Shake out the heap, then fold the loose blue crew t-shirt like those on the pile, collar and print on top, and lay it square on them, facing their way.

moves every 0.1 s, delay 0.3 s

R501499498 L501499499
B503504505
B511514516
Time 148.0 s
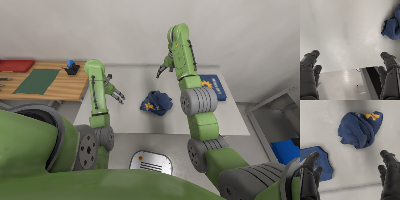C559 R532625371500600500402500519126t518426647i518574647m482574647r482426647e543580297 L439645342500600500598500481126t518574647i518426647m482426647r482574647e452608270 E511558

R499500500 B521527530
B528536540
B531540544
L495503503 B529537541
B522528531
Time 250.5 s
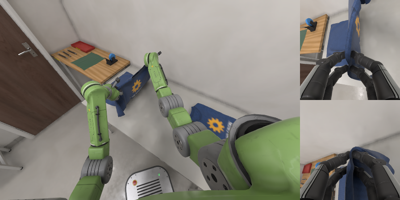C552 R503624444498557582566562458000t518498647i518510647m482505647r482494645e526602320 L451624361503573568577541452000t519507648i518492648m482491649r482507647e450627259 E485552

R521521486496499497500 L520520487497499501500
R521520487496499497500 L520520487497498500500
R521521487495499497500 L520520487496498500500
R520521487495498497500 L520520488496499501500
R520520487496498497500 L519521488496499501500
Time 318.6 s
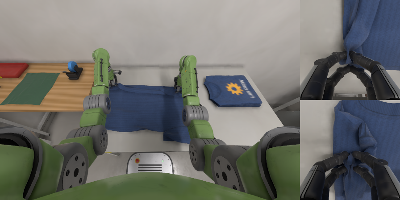C559 R556663373500600499502499400006t519490647i518512647m482514647r482485647e553614298 L430659384500600500502500400000t519503647i518490647m482497647r482506647e442606308 E500558

Rt500507499i500492499m500492499r500507499
Rt500503498i500496498m500492498r500507499
Rt500503498m500496498
Rt500513494i500483492m500485492r500514493
Rt500524487i500467481m500468481r500530482
Rt500534478i500454467m500456466r500542468
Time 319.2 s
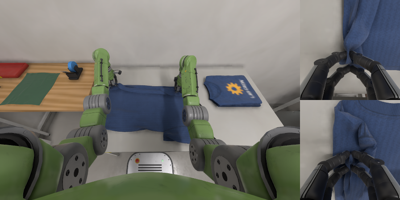C559 R556663374500600499502499400001t519493648i518510649m482508649r482491648e553614298 L430659384500600500502500400000t519503647i518490647m482497647r482506647e442606308 E500558

Rt500535476i500452464m500454464r500543466
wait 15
R501495498501500500500 L500497499501500500500
R501490497503500500500 L499495498502500500500
R501484496504500500500 L499492498503500500500
R501480495504500500500 L499491497504500500500
R501481493504500500500 L498491497505500500500
R502484491505500501500 L499494496504500500500
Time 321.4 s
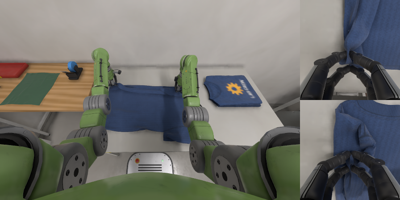C559 R556660373500600503502503400000t519495648i518510648m482507647r482492647e553614295 L430658384500600503502503400000t519503647i518490647m482497647r482506647e442606306 E500558

R502488491505500501500 L499496497505499500500
R502493490506500500500 L499497497506499500500
R502496486507500500500 L499500494507500500500
R503497482509500500500 L498500491509500500500
R503498480510500500500 L498501488510500500500
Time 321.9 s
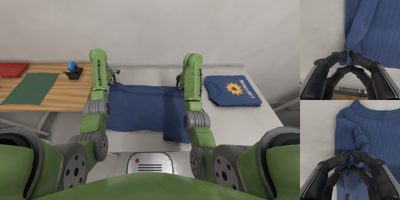C559 R556652369500599512502512401000t519495648i518510648m482507647r482492647e553616289 L429655383500599512503512401000t519503647i518490647m482497647r482506647e442611301 E500558

R503499479510500501500 L498501487510500500500
R503500481509500501500 L499503488510500500500
R503502483508500500500 L499503490509500500500
R502506486508500500500e499507486 L499505491508500500500e502520480
R501509487508500500500 L499507492508500501500
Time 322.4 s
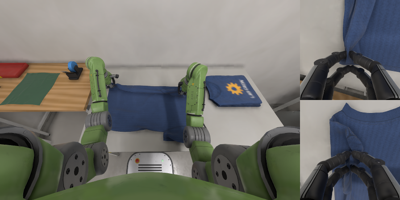C558 R558651361499595530502530405000t519494648i518510648m482507647r482492647e553626273 L428655379500596529503529404000t519503647i518490647m482497647r482506647e443621289 E500558

R501514488509500500500 L499509492508500500500
R502516488509500500500 L499507492508500500500
R502515491507500501500 L499507492507500500500
R501511494505500501500 L500506495505500501500
R501506497502500500500 L500503498
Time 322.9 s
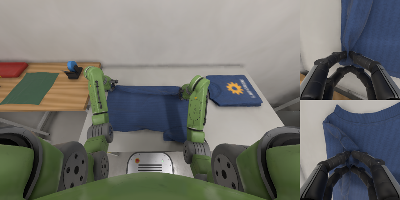C558 R559656355499590543503543410000t519494648i518510648m482507647r482491647e552632258 L427658375500591542503542410000t519503647i518490647m482497647r482506647e444629278 E500558

R500502499 L501501499501500500500
L500500499
hold
hold
hold
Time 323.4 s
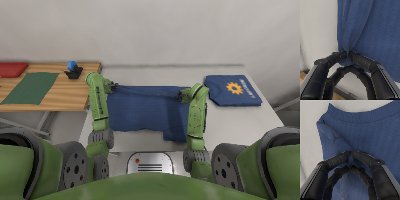C558 R559659353499588547502547412000t519494648i518510648m482507647r482491647e552634253 L427660374499588547502547412000t519503647i518490647m482497647r482506647e445631274 E500558

hold
Rt500533478i500455467m500458468r500542469 Lt500470479i500542470m500541467r500460469
Rt500518488i500471482m500474483r500526483 Lt500485489i500527484m500524483r500476484
Rt500495497i500498496m500501496r500500496 Lt500508498i500501497m500496497r500503497
Rt500484499i500512499m500516500r500487499 Lt500519499i500487500m500481499r500517500
Rt500482500i500516500m500518501r500485500 Lt500519500i500484501
Rm500516502r500485502
Rt500496500i500506501m500506501r500494501 Lt500504501i500495501m500494501
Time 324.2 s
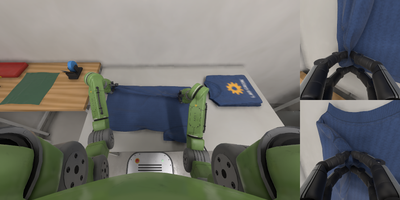C558 R559659353499588547502547412001t519491646i518509645m482508645r482490645e552634253 L427660374499588547502547412001t519508646i518491645m482494645r482507645e445631274 E500558

Rt500501500i500501500m500501500r500499500 Lt500499500
Rm500499500
Ri500499500r500501500
hold
hold
R501500499498500500500 L500500499498500500500
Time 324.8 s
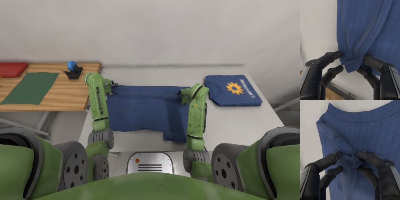C558 R559659353499588547502547412030t519477647i518523647m482523647r482477647e552634253 L427660374499588547502547412030t519523646i518477647m482477647r482523647e445631274 E500558

R501500498496500500500 L500500498495500500500
R500500496494500500500 L501500497492500500500
R500499494492500500500 L501499494489500500500
R500499492491500500500 L501499492488500500500
R500499490491500500500 L501500489488500500500
R500499486490500500500 L500500485489500500500
R501498483489500500500 L500500480490500500500
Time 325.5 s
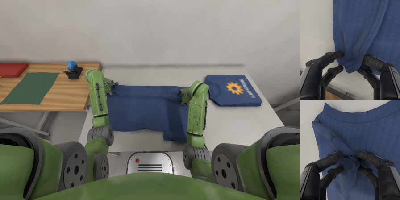C558 R559659351499593538502538408030t519477647i518523647m482523647r482477647e552632258 L427660372499594535502535406030t519523646i518477647m482477647r482523647e444627280 E500558

R501497481489500499500 L500499477491500500500
R500496480490500499500 L501498476491500499500
R499492480491500500500 L502494477493500499500
R499488482492500500500 L502490479494500500500
R500484485493500500500 L502486481495500500500
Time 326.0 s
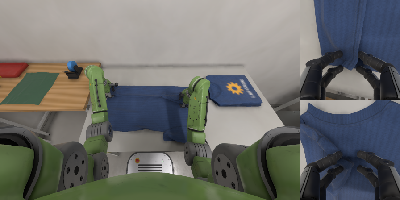C558 R559659344499597522503522403030t519477647i518523647m482523647r482477647e552628259 L428661364499598519502519402030t519523646i518477647m482477647r482523647e444624281 E500558

R500482487494500500500 L503483483496500500500
R499482490495500500500 L503482486496500500500
R499482492496500500500e500490502 L502481487496500500500e501480496
R499482494497500500500 L502479488496500499500
R499481495497500500500 L502478489497500499500
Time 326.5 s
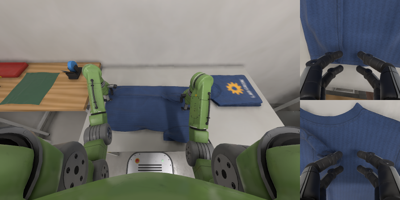C558 R559652335499600509502509400030t519477647i518523647m482523647r482477647e552618259 L429654352499600509503509400030t519523646i518477647m482477647r482523647e445619277 E500558

R499483495496500500500 L502478491497500500500
R499486497 L501478492497500500500
R500493498 L501485495
hold
L501499500499500500500
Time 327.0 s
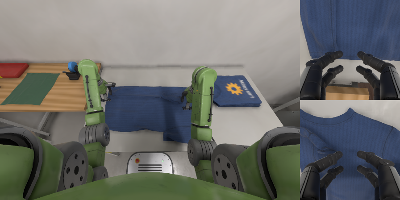C558 R558644332499600503502503400030t519477647i518523647m482523647r482477647e552611260 L430645347499600503502503400030t519523646i518477647m482477647r482523647e445609275 E500558

hold
L500499499
R500499499
R500496499 L500496499
R500491499e500490500 L500490499e500489500
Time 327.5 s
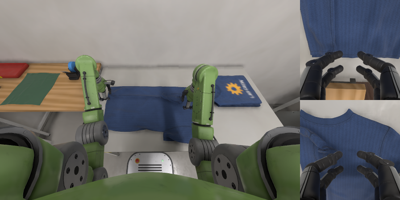C558 R558643332499600502502502400030t519477647i518523647m482523647r482477647e552610260 L430642346500600501502501400030t519523646i518477647m482477647r482523647e445607275 E500558

R500484499e500483500 L500484499e500482499
R500478499e500478500 L500479499e500478500
R500474499e500475501 L500474499e500475500
R500470499e500473501 L500469499e500471501
R500470499e500475500 L500469499e500471501
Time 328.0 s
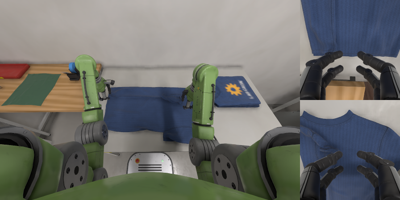C558 R558643332499600502502502400030t519477647i518523647m482523647r482477647e552608259 L430642346500600501502501400030t519523646i518477647m482477647r482523647e445605275 E500558

R500474499e500477500 L500474499e500475501
R500476499e500478500 L500476499e500477500
R500477499e500478501 L500477499e500477500
R500476499e500478500 L500476499e500477500
R500475499e500478500 L501476499e500477501
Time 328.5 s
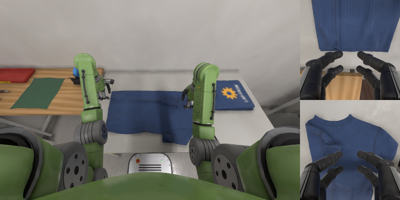C558 R558641332499600503502503400030t519477647i518523647m482523647r482477647e552608260 L430640346500600501502501400030t519523646i518477647m482477647r482523647e445605275 E500558

R500475499e500478500 L501476499e500477501
R501476499e500478501 L500476499e500477501
R501477499e500478501 L500476499e500477500
R500477499e500478501 L500477499e500477500
R500480498e500479500 L500480499e500480500
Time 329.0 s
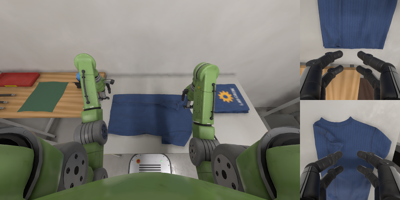C558 R558641332499600503502503400030t519477647i518523647m482523647r482477647e552608260 L430640346500600501502501400030t519523646i518477647m482477647r482523647e445605275 E500558

R500486498e500485500 L500486499e500486500
R500493499e500493501 L500493499e500493500
hold
hold
hold
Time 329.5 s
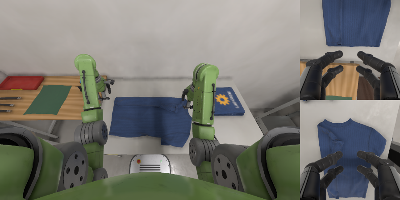C558 R558642332499600502502502400030t519477647i518523647m482523647r482477647e552609260 L430641346500600501502501400030t519523646i518477647m482477647r482523647e445605275 E500558

hold
R500506492t500499500i500501500m500501500r500499500 L501505493t500501500i500499500m500498500r500502500
R499513484t500497500i500503500m500503500r500497500 L501513486t500502500
R498521476 L501522478
R498527470499500499500 L501527473
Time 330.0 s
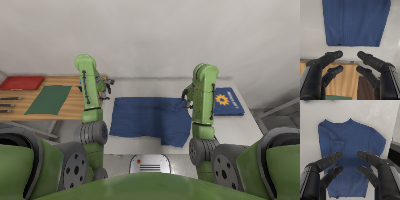C558 R558642332499600503502503400030t519477647i518523647m482523647r482477647e552609258 L430641346500600501502501400030t519523646i518477647m482477647r482523647e445606274 E500558

R498531467e497518467 L501530471e503512485
R498531467 L501531472
R497531468 L501532472
R497531468e497513465 L502532472500500500500e504511483
R497531468499500500500 L501531472
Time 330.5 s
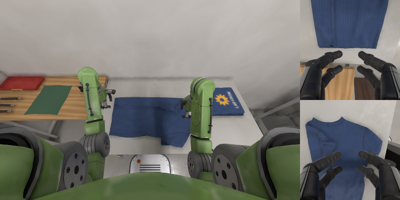C558 R557655318500600502502502400035t519474647i518526647m482526647r482474647e551619243 L430654335500600501503501400033t519525646i518476647m482476647r482524647e448615261 E500558

R498531468 L501531471
R500500499500500500500 L500499499
hold
hold
hold
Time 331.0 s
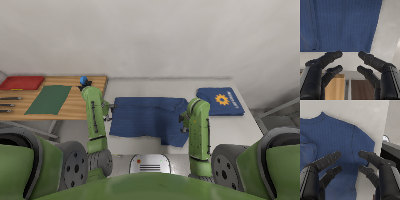C558 R556671303500600501502501400035t519474647i518526647m482526647r482474647e549624230 L431670321500600500503500400033t519525646i518476647m482476647r482525647e450621250 E500558

hold
hold
hold
Re500499500 Le499507502
hold
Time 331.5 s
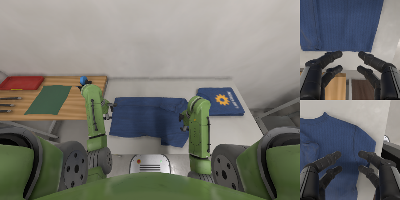C558 R556667307500600501502501400036t519474647i518526647m482526647r482474647e550624231 L431666325500600501503501400033t519525646i518476647m482476647r482525647e450620251 E500558

hold
hold
hold
hold
B498500500
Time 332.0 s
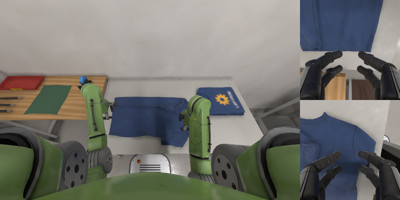C558 R556666307500600501502501400036t519474647i518526647m482526647r482474647e550622232 L431665325500600501503501400033t519525646i518476647m482476647r482525647e450621252 E500558

R500499499 B489500500
B475500500
B461500500
B455500500
B457500500
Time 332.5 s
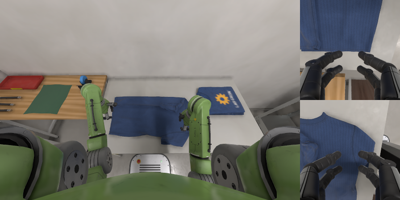C559 R556666305500600501502500400036t519474647i518526647m482526647r482474647e550622228 L431666323500600500503500400033t519525646i518476647m482476647r482525647e450620248 E500558

B468500500
B484500500
hold
hold
hold
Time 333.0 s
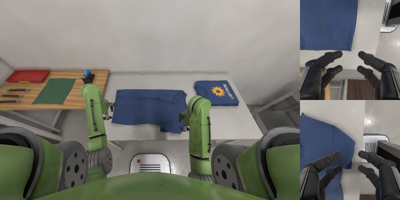C558 R556665309500600503502503400036t519474647i518526647m482526647r482474647e550623238 L431664327500600502503502400033t519525646i518476647m482476647r482525647e450621258 E500558

L500499497
hold
hold
hold
hold
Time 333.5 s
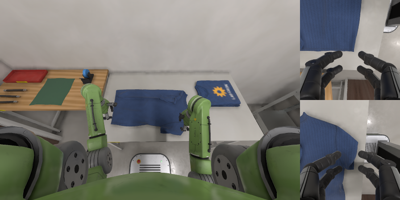C559 R556666306500600501502501400036t519474647i518526647m482526647r482474647e550622230 L431665324500600501503501400033t519525646i518476647m482476647r482525647e450620250 E500558

hold
hold
R500502500 L500502500
R500507498e500508500 L500507498e500508500
R500515497e500516500 L500515497e500516500
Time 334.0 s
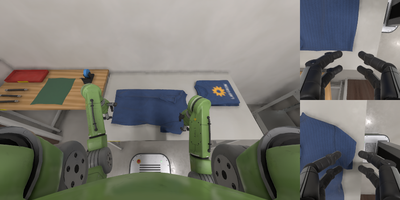C558 R556666307500600501502501400036t519474647i518526647m482526647r482474647e550622232 L431665325500600501503501400033t519525646i518476647m482476647r482525647e450621252 E500558

R500522498e500522499 L500522498e500522499
R500524500e500523500 L500524499e500523500
R500521500e500522500 L500521500e500522500
R500514500e500517500 L500514500e500517500
hold
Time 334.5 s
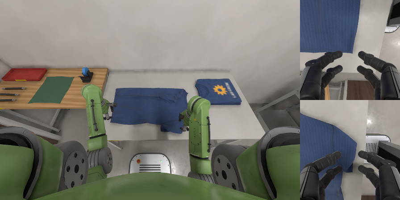C558 R556667307500600501502501400036t519474647i518526647m482526647r482474647e550622232 L431666325500600501503501400033t519525646i518476647m482476647r482525647e450620252 E500558

hold
hold
hold
hold
R500505499 L500505500
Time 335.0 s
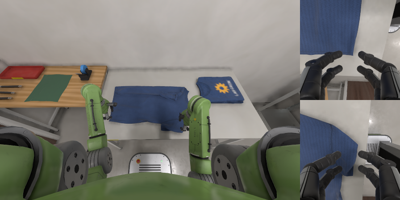C558 R556666307500600501502501400036t519474647i518526647m482526647r482474647e550623232 L431665325500600501503501400033t519525646i518476647m482476647r482525647e450621252 E500558

R499510498 L500511500
R498515497 L500517500
R497519497500500500500 L500521501
R498521497499500500500 L500524501500500500500
R498521496 L500523501
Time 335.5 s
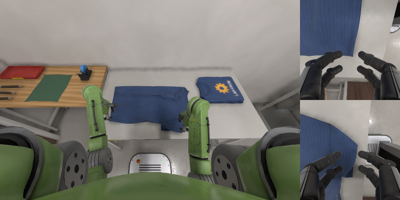C558 R555670306500600501502501400036t519474647i518526647m482526647r482474647e550625231 L431670325500600501503501400033t519525646i518476647m482476647r482525647e450623252 E500558

R498517497 L500519501
R498512497 L500514500
R499506498
hold
hold
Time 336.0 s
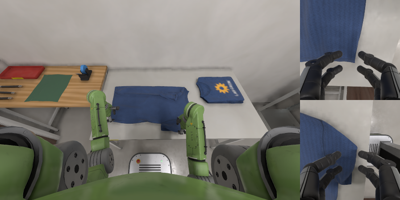C558 R554679305500600500502500400036t519474647i518526647m482526647r482474647e550628229 L430680326500600500503500400033t519525646i518476647m482476647r482525647e450626252 E500558

L500500499
hold
hold
R500509499 L499508498
R501518498 L497517497499500500500
R501523498500500501500 L496521497
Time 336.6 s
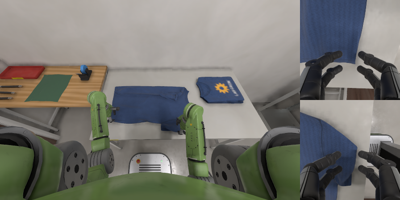C558 R554680305500600500502500400036t519474647i518526647m482526647r482474647e550628229 L430681326500600500503500400033t519525646i518476647m482476647r482525647e450627252 E500558

R502521498 L496519498
R501513498 L498512498
hold
hold
hold
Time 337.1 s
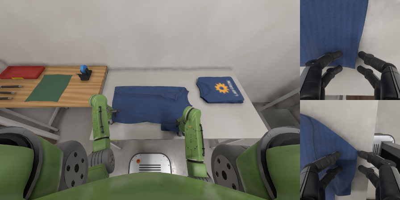C558 R555689304499600499502499400036t519474647i518526647m482526647r482474647e550631228 L429690325500600499503499400033t519525646i518476647m482476647r482525647e450629252 E500558

hold
hold
R500501500 L500501499
R500502499 L500502499
R501503499 L500503500
R501504499 L500503500
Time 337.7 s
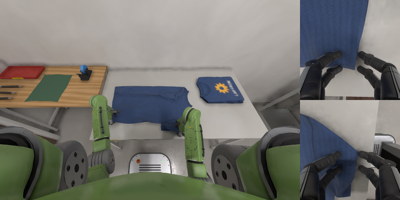C558 R555689304500600500502500400036t519474647i518526647m482526647r482474647e549631228 L429690325500600500503500400033t519525646i518476647m482476647r482525647e450630251 E500558

R500504499 L500503499
R500503499 L500503499
R501503500 L500503499
R501504500 L500505499i500499500
R500505499 L500506499
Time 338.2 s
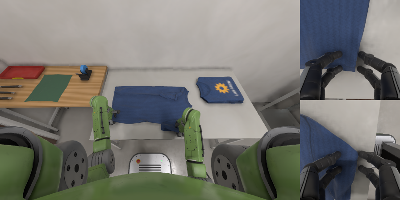C558 R555691304499600500502500400036t519474647i518526647m482526647r482474647e549632228 L429692325500600500503500400033t519525646i518476647m482476647r482525647e450630251 E500558

R500499499 L500500499
L500499498m500498501
Rr500499501 Li500498500
hold
R500500499
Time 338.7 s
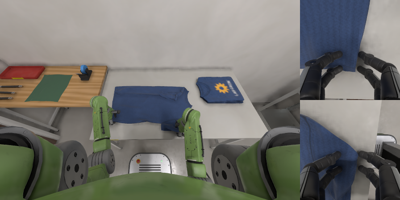C558 R555692305499600501502501400035t519474647i518526647m482526647r482474646e549632228 L429692325500600500502500400033t519525646i518476646m482476646r482525647e450630252 E500558

Li500499501
R500501499
R500502499 L500502499m500499501
R500502499 L500503499
R500503499 L500503499
hold
L500504499
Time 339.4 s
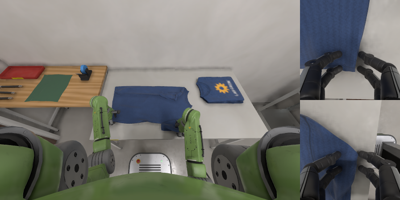C558 R555692305499600501502501400035t519474647i518526647m482526647r482474646e549632228 L429692325500600500502500400033t519525646i518475647m482476647r482525647e450630251 E500558

Rr500498501 Lm500498501
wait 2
Rt500503500i500496500m500496500r500502501 Lt500497500i500503500m500502500r500496500
Rt500505500i500495500m500494500r500504500 L500503499t500496500i500505500m500505500r500495500
R500503500i500495500r500505500 L500503500t500496500r500495500
R500503501t500505500i500495500m500494500 L500503500t500496500i500505500m500504500r500495500
Rt500505500i500495500m500494500r500504501 L500503500t500496500i500505500m500504500r500495500
R500502500t500505500i500495500m500494500r500504501 Lt500496500m500504500r500495500
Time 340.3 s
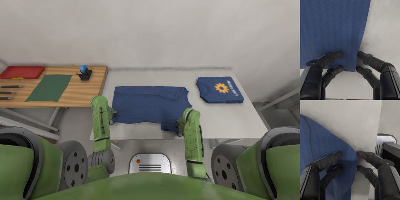C558 R555692305499600501502501400027t519478647i518522647m482522647r482476646e549632228 L429692326500600501503501400026t519521646i518479646m482479646r482520647e450630252 E500558

R500503500t500505500i500495500m500494500r500504501 L500502499t500496501i500504501m500504501r500495500
R499503500t500505500i500495500m500494500r500505500 L500503500t500496501i500504501m500503501r500495500
R499503500t500505500i500495500m500494500r500505500 Lt500495500i500505500m500504501r500495500
R500503500t500505500i500495500m500494500 L500503499t500494500i500505500m500504501r500494500
Rt500505500i500495500m500494500r500504501 L500503499t500494500i500505500m500505500r500494500
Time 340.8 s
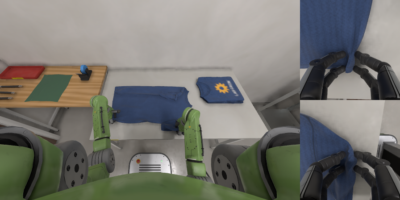C558 R555692306499600501502501400013t519486647i518515647m482513647r482481646e549632229 L429692327500600500503500400014t519515647i518485647m482485646r482513647e450630253 E500558

R500503499t500505500i500494500m500494500r500504501 L500503500t500494500i500505500m500505500r500494500
R500503500t500505500i500494500m500493499 Lt500494499i500505500m500505500r500494499
Rt500506499i500494499m500492498r500499500 Lt500493499i500506500m500505500r500493499
Rt500507499i500492499m500494499 Lt500497499i500501500m500503500r500493499
R500503498t500504498i500494497m500496498r500502499 Lt500484492i500520490m500519491r500479489
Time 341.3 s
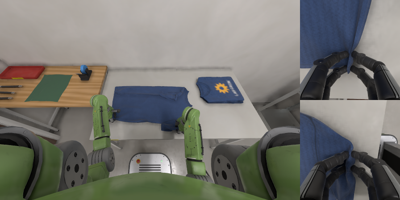C558 R555692307499600501502501400001t519492647i518509648m482506648r482486646e550633230 L429692328500600500503500400003t519509648i518490647m482490647r482507648e449630253 E500558

Rt500516491i500476487m500479488r500521491 Lt500472483i500536477m500535478r500464475
Rt500528483i500461474m500465475r500537480 Lt500466477i500544467m500544467r500456463
R499502499499500500500t500534477i500454464m500458465r500544471 L501503499
Lr500459466
Ri500455465 Lr500460467
R500502499r500542472
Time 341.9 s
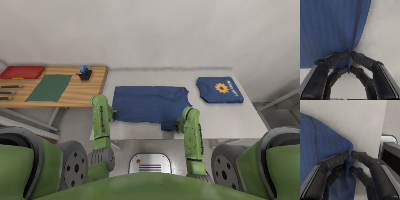C558 R555692307500600500502500400000t519493647i518507647m482503647r482486645e550632230 L428692328500600500503500400000t518507647i518491646m482490646r482502646e449630254 E500558

Rt500531479
Rt500532478 Lr500460468
R500502499t500531479
hold
Ri500457466
